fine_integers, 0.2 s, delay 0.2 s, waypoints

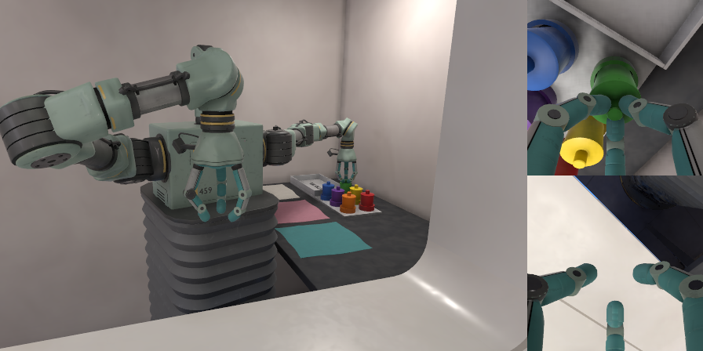R 381 -131 1169, 0 0 -100, 0 100 0, 40, tips 0 -28 146, 24 14 146, -24 14 146. L -217 784 974, 2 2 -100, -72 69 0, 10, tips 0 13 146, 11 -7 146, -12 -6 146. Base. Camera 967 -400 1396, -82 51 -24, 53 85 1
38149,-13098,116931,-30,-31388,3,3951,0,-2788,14640,2392,1395,14609,-2393,1393,14609,-21666,78377,97354,-12217,28650,234,1021,0,1297,14619,1135,-665,14603,-1155,-635,14625,0,0,0

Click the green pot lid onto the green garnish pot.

38181,-13123,116999,-30,-31397,-11,3950,0,-2804,14643,2427,1404,14619,-2428,1403,14619,-21652,78424,96721,-12319,28615,277,0,0,5,13945,-524,149,13628,522,270,13571,39,-20,-2
